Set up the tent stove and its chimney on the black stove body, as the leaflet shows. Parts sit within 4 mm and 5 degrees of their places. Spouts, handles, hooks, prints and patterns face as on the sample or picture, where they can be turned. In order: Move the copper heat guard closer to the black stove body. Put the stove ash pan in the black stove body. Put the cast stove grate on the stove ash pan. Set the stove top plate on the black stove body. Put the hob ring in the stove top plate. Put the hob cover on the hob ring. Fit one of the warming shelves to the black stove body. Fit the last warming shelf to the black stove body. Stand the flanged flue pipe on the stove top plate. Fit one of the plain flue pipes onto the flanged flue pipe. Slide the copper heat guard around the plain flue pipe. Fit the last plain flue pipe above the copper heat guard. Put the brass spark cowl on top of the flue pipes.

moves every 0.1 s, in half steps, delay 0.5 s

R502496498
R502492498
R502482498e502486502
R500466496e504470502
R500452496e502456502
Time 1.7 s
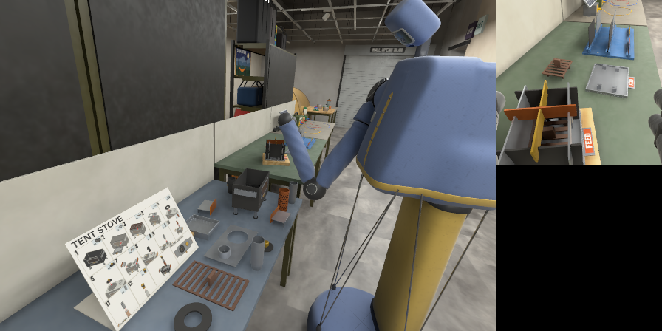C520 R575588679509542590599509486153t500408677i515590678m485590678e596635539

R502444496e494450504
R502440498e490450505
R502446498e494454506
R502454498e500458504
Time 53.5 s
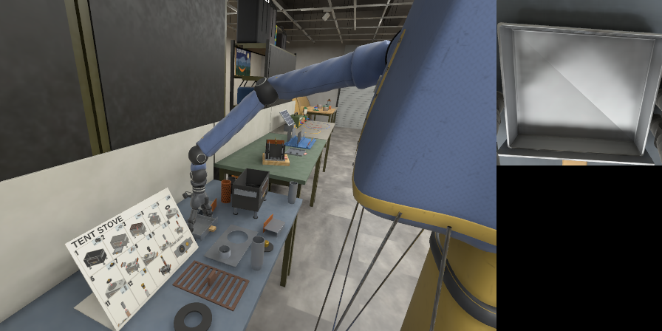C520 R448674508500600499532501595153t500408677i515589678m485589678e524512536

R527466490499566510500
R527472490497566510500
R527474488497568512500e544512533
R527474490497568512500
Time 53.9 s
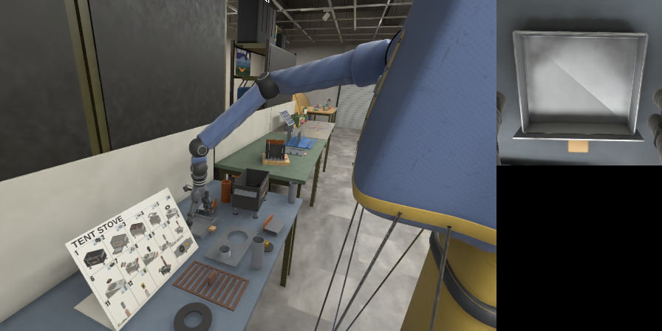C520 R449662508497600500543501590153t500409677i515590678m485590678e529505542

R525472488495566512500
R527474488493564512500
R531474490493566514500
R533478488491566513500
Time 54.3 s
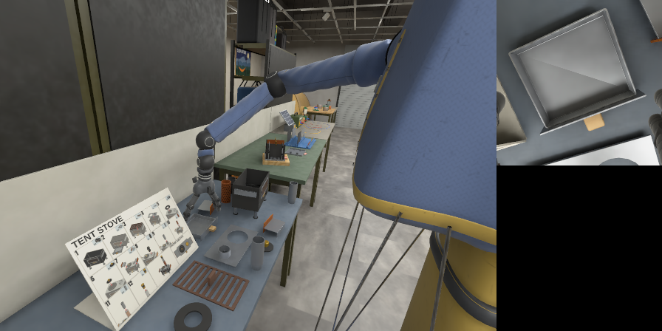C520 R454656506491600502579506561153t500408677i515590678m485590678e539506551

R533488486491562513500
R531504488491556511500e537528515
R519518493493538508500e522526505
R506528494496518504500e510526499
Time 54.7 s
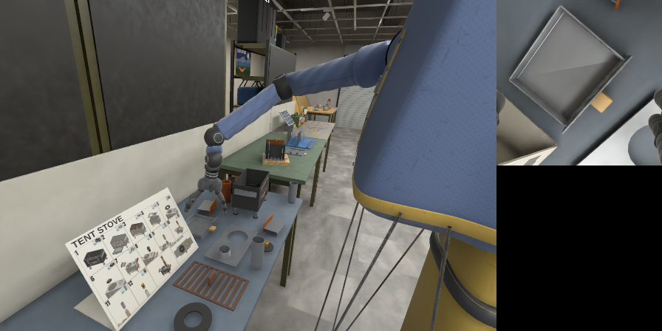C520 R459650504484599505597515517153t500408677i515590678m485590678e549509557

R500520496500506502500e502518496
hold
hold
hold
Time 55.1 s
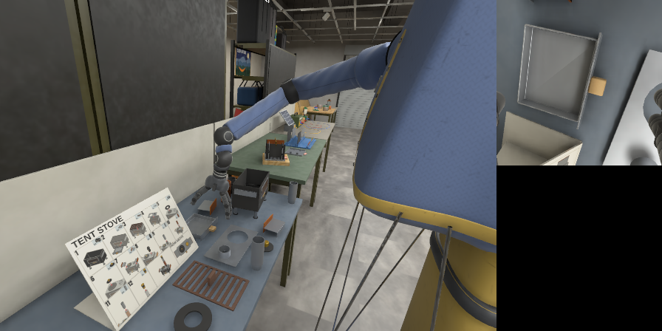C520 R465649503478597508594524474153t500408677i515590678m485590678e557514560

Rt500505500i500495500m500495500
Rt500512500i500488500m500488500
Rt500512500i500489500
Rt500510499i500490499m500490499
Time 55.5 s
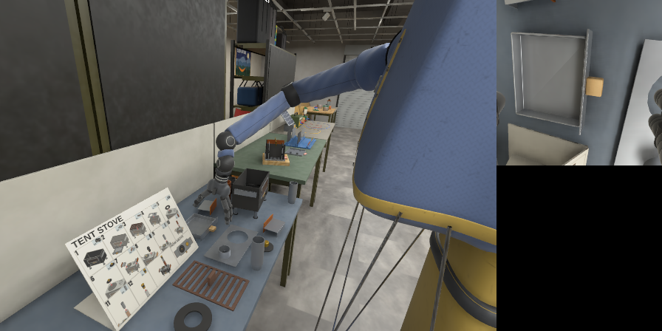C520 R465653502477597508592525469153t500408677i515590678m485590678e557516559

Rt500507499i500490499m500490499
Rt500506500i500489500m500489500
Rt500506500i500488500m500488500
Rt500507500i500488500m500488500
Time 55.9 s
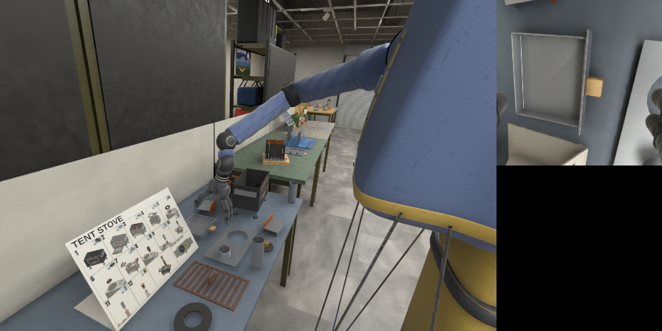C520 R466653502477597508592525469143t500417677i515582679m485582679e557516559

Rt500507500i500488500m500488500
Rt500508500i500488500m500488500
Rt500508500i500488500m500488500
Rt500509500i500488500m500488500
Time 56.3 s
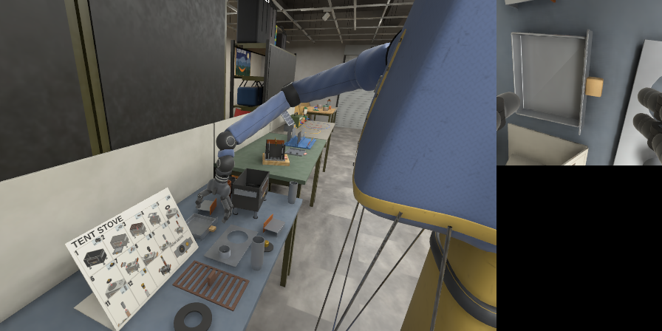C520 R466653502477597508592525469121t500426676i515569678m485569678e557516559

Rt500509500i500488500m500488500
Rt500510500i500488500m500488500
Rt500509500i500488500m500488500
Rt500511500i500495500m500495500
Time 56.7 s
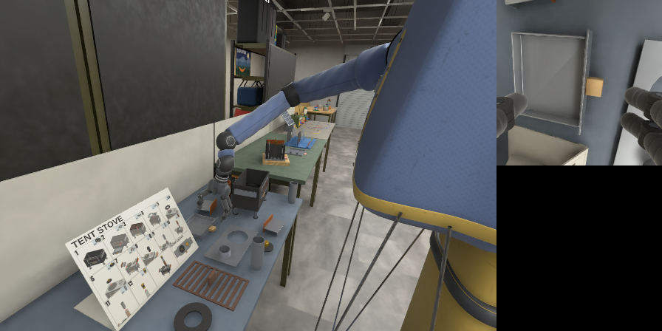C520 R466653502477597508592525469098t500435677i515555678m485555678e557516559

Rt500512500i500495500m500495500
Rt500512500
Rt500501500i500499500m500499500
Rt500506499i500493499m500493499
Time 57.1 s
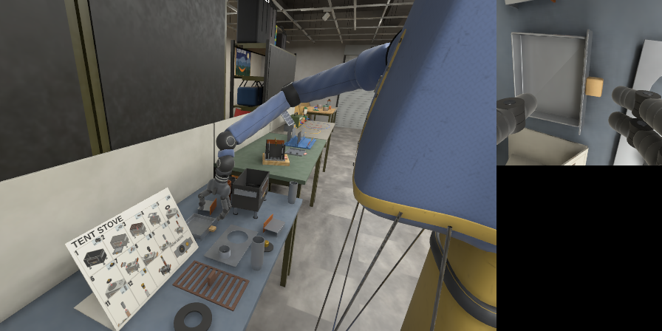C520 R466653502477597508592525469072t500446677i515541678m485541678e557516559

Rt500504500i500499500m500499500
hold
Rt500503500i500499500m500499500
Ri500502500m500502500
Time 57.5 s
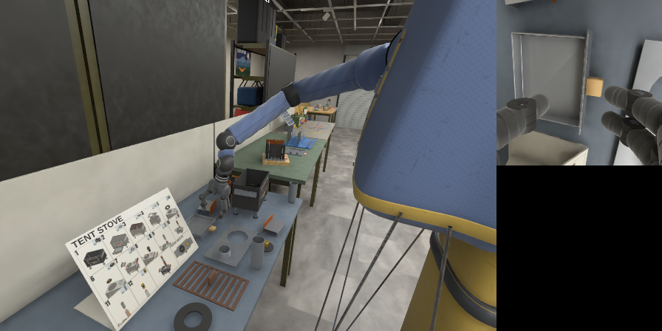C520 R466653502477597508592525469053t500459677i515535678m485535678e557516559

Rt500501500
hold
hold
R500512494
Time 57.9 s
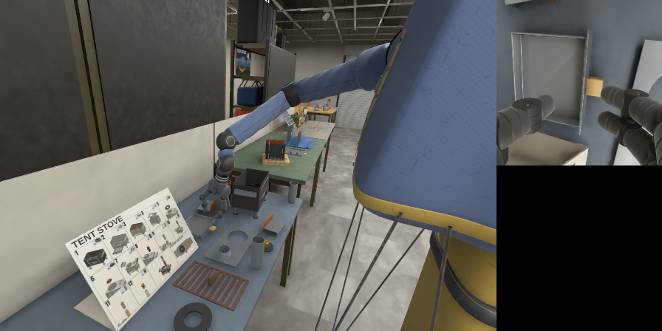C520 R466653502477597508592525469047t500464676i515533678m485533678e557516559

R503532492
R503558492
R502570496498502500500
R502566496
R502550498500500502500
R500534496e495518490
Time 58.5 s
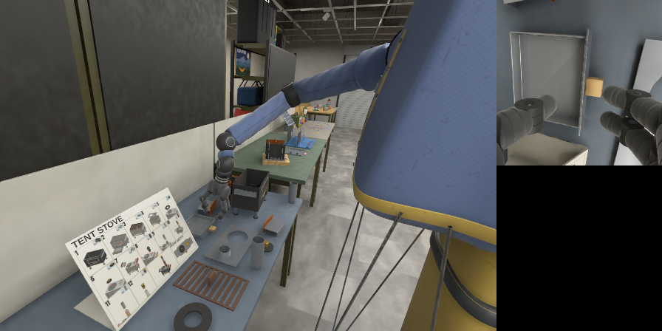C520 R466656502477597508592524469048t500464676i515534678m485534678e557519558

R502526498
R500512498
R502504500
hold
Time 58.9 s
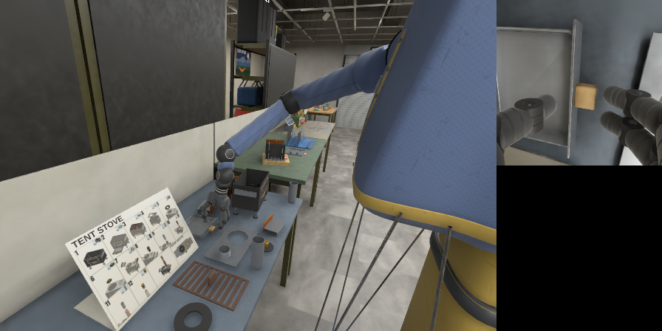C520 R465670501477597507592524468048t500464676i515534678m485534678e556527555

hold
Rt500504500i500496500m500496500
Rt500505500i500495500m500495500
hold
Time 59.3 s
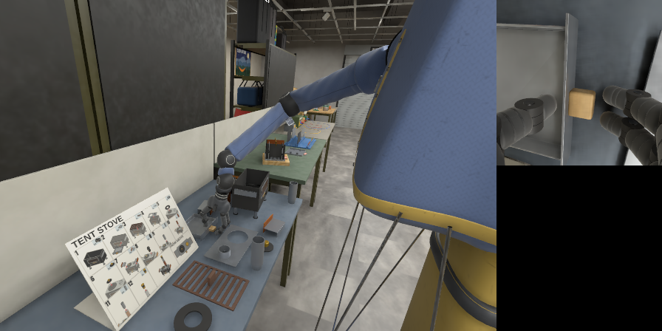C520 R466674501477597507592525469048t500464676i515534678m485534678e555528554

Rt500504500i500495500m500495500
Rt500504500i500495500m500495500
Rt500504500i500495500m500495500
Rt500504500i500495500m500495500
Rt500499500i500499500m500495500
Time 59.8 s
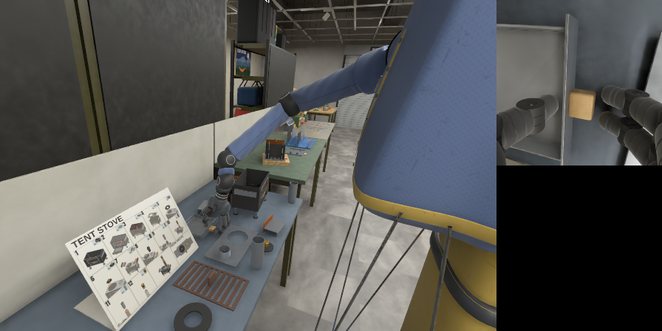C520 R466674501477597507592525469041t500468676i515531678m485531678e555528554

Rt500505499i500496499m500496499
Rt500516494i500489496m500489496
Rt500526489i500482493m500483493
Rt500527489i500481493m500481493
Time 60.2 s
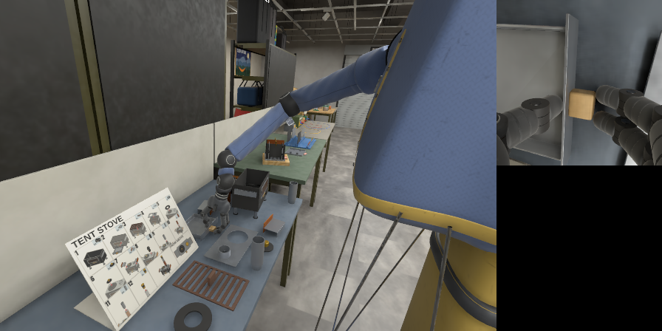C520 R466674501477597507592525469032t500472677i515526678m485525678e555528554

Ri500480493m500480493
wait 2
R502478498
R504458496
R519432491
R539414485500500498500
R563400486
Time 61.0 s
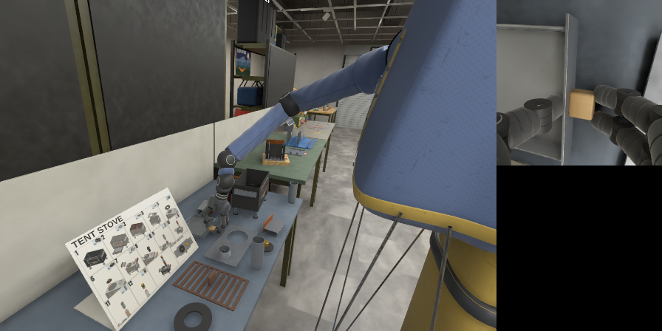C520 R466674501476597507592525469028t500474676i515524677m485524678e555528554

R581402488500498498500e549446543
R591406492500498498500e557446544
R594410496498498496500e561448540
R598412505e572450539
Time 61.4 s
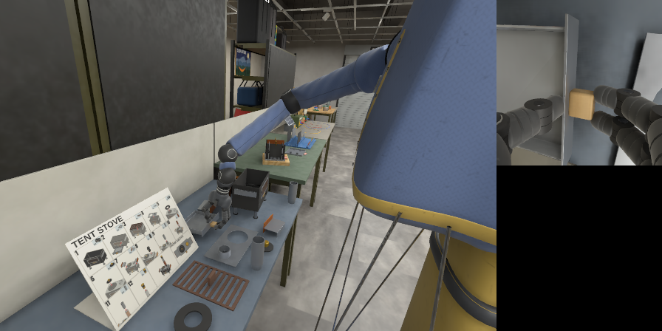C520 R469662500477597507592524469027t500474676i515524677m485524678e559522558

R598416509500500496500e573450539
R599418513500500496500e582452538
R599420517498498496500e594452536
R601422525e606452533
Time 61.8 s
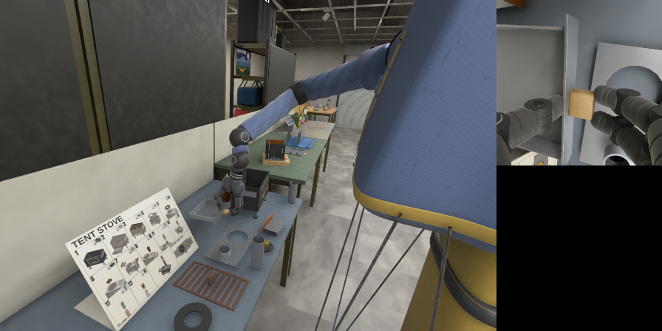C520 R487643499478597506593522469027t500474676i515524677m485524678e570511567

R604426529500498496500e614456532
R604432533500498496500e622460526
R606438539500498496500e635462521
R605446545500500496500e645468514
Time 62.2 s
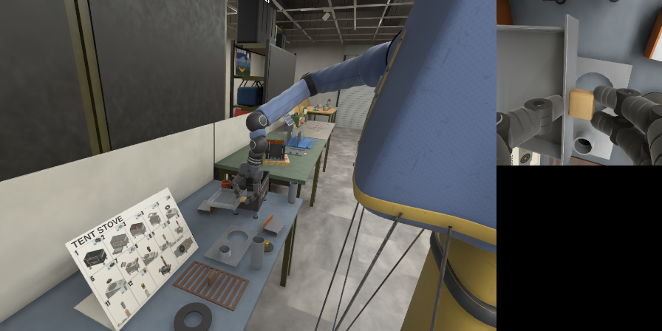C520 R507627502480598506593520470027t500474676i515524677m485524678e587501575

R607454551498500496500e660468505
R606466559498498496500
R608480568500498496500
R601498573500498496500
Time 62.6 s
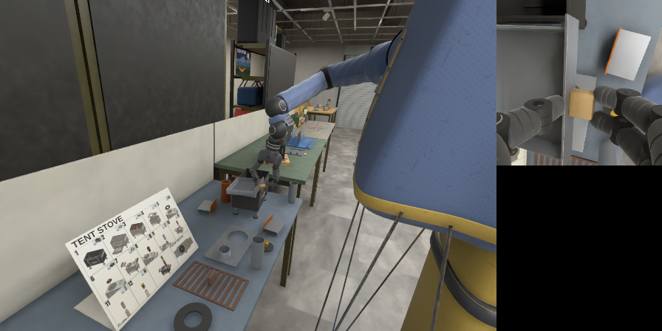C520 R529613509483598505594518471027t500474676i515524677m485524678e611492580

R593520577500500496500
R579544578500500496500
R565564575
R549582570500498498500
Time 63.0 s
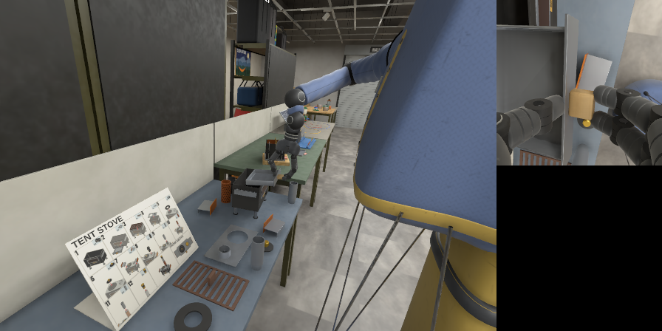C520 R551607521485599504595515472027t500474676i515524677m485524678e644487579

R536596563
R523606552
R513610541502500500500
R504604528502500498500e449524515
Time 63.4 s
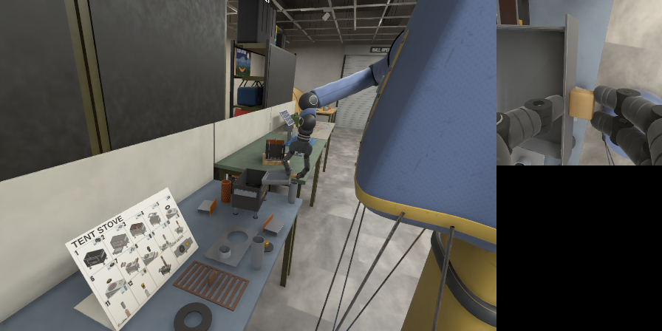C520 R568616537488599503595512472027t500474676i515524677m485524678e669487574

R495594518e439524516
R483560511
R478528506
R484504501
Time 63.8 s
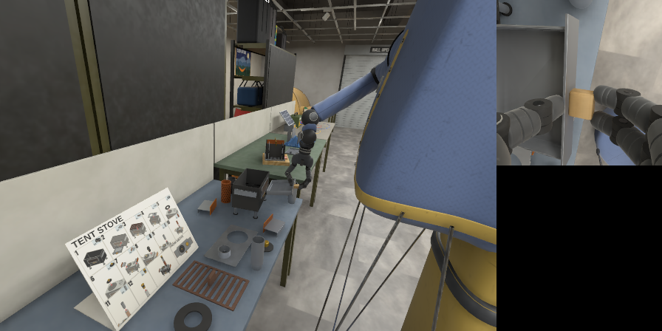C520 R573638549490599502596510473027t500474676i515524677m485524678e668490574

hold
R500494496
hold
hold
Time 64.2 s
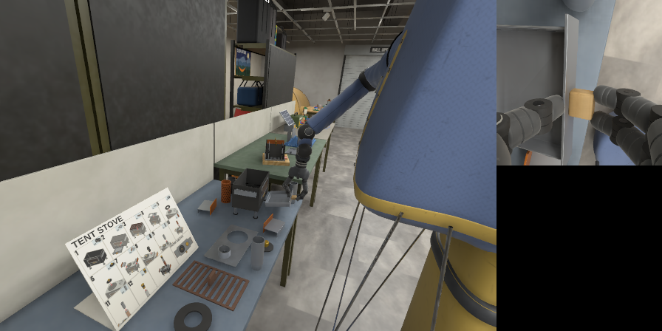C520 R571653552491600502596509473027t500474676i515524677m485524678e657494577

R500496498
R500496498
R500496498
hold
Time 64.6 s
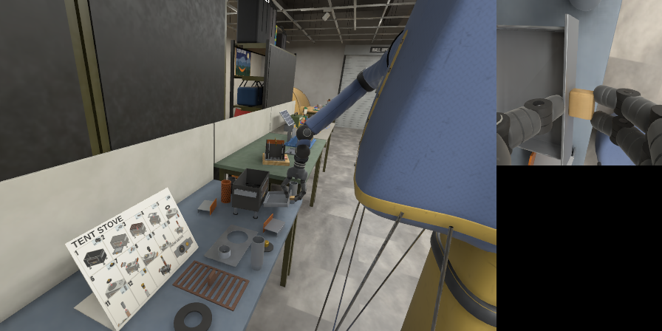C520 R570653552491600502596509473027t500474676i515524677m485524678e656494577

hold
R498494498500498502500
R496494498498498504500
R492496497496500504500
R492496497
R490496499498500502500
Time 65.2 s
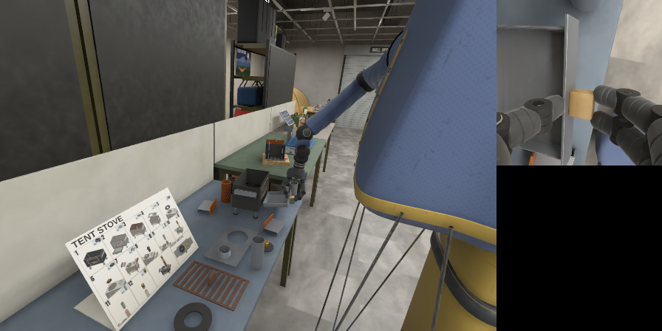C520 R570653552491600502596509473027t500474676i515524677m485524678e655494577

R490494499498500502500
R490492499
R492488499
R494490500m500479492
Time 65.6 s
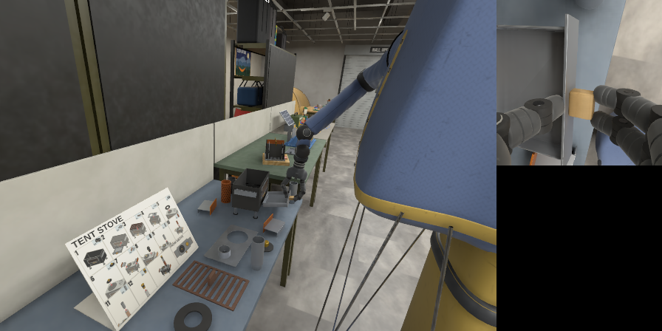C520 R569653552490599500596510473027t500474676i515524677m485524678e655494577

R496494500502500504500
R496500498502500506500
R498500498502500506500
R496502498501500508500
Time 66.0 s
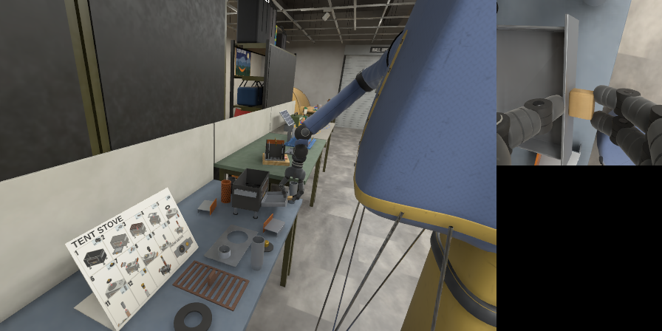C520 R567653553490599499596510473027t500474676i515524677m485524678e654494577

R498502500503500508500
R498504498503500508500
R496502498501500508500
R496502500
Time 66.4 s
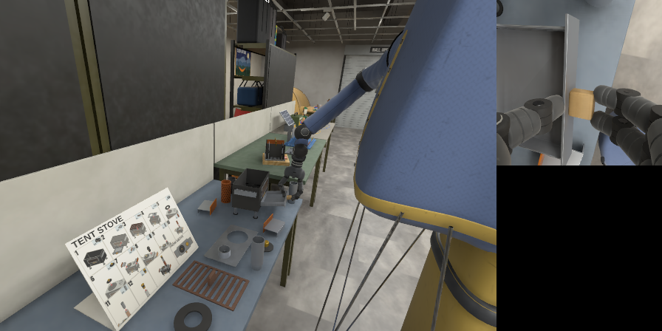C520 R565653553488599499596512473027t500474676i515524677m485524678e655495577

R496502500502500506500
R496504498501500508500
R498504498501500508500
R500502498502500506500
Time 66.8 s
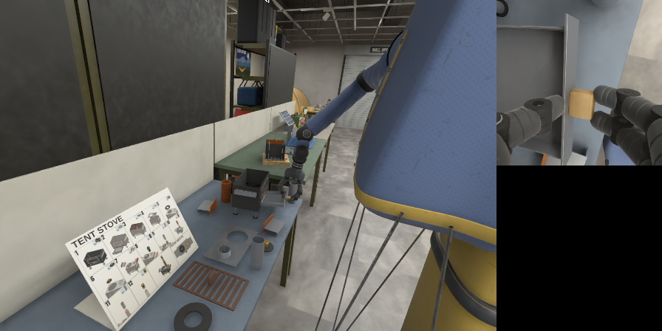C520 R565655553484599501595516473027t500474676i515524677m485524678e656495577

R500498498
hold
hold
R492504497504502506500
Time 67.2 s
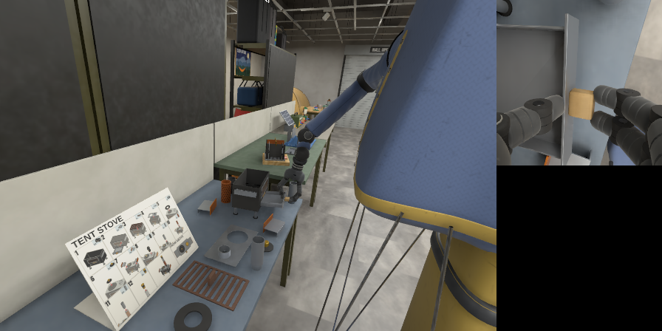C520 R563656554480598501594520473027t500474676i515524677m485524678e657496576

R482510499507502511500
R470512504505502510500
R461508509503502508500
R451502511
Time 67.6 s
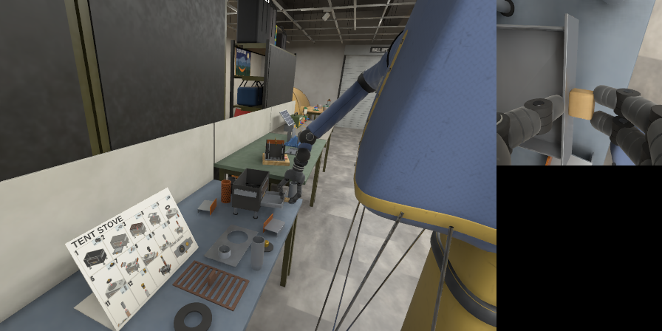C520 R563657554479598502594521474027t500474676i515524677m485524678e657496576

R447498510
R451494511e458508505
R463496510e464506504
R480496505
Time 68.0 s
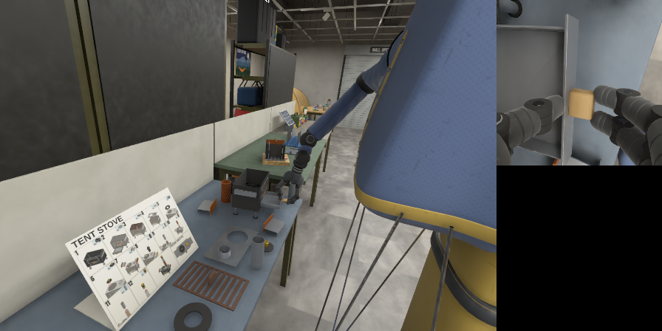C520 R559660555474596505593527473027t500474676i515524677m485524678e654498577

R494496500
hold
hold
hold
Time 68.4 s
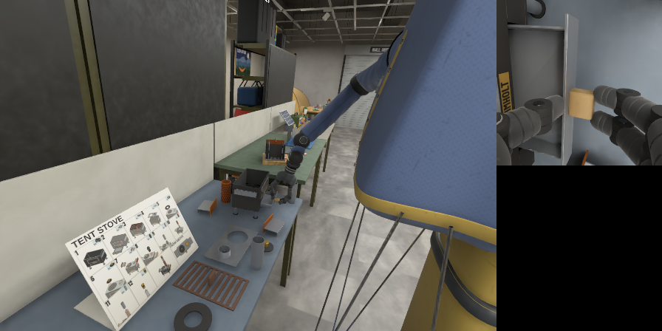C520 R548660558473596506592528473027t500474676i515524677m485524678e646499578

R494494498507498521500t500519493i500486495m500484494
R488490499511498539500t500507498i500495499m500495498
R494488502513500547500t500499500i500501500m500501500
R494484502513500551500t500499499i500502500m500502500
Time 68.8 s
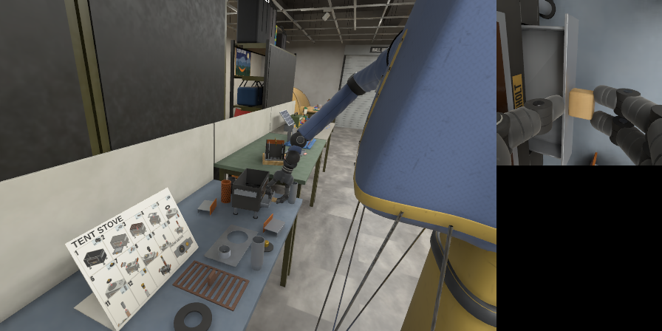C520 R547660558473596506592528473027t500474676i515524677m485524678e645500578

R496486500515500551500t500498499i500503500m500503500
R496490502515500549500t500496500i500504500m500504500
R494494502515500549500i500503500m500503500
R496494502513500549500m500502500e468564494
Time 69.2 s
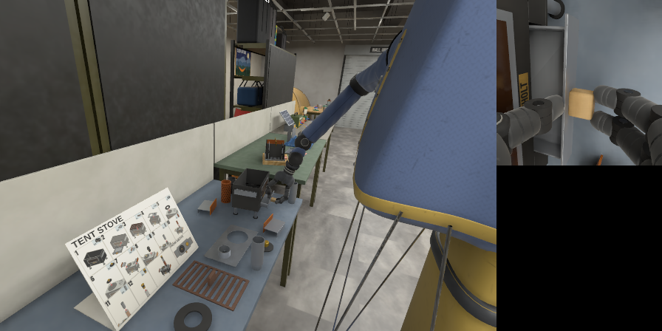C520 R545660558458590510587543475030t500473677i515524677m485524678e653501577

R498496500513500547500
R494494500511500541500
R490496497508500529500m500499500
R488494499505500516500m500498500e489538491
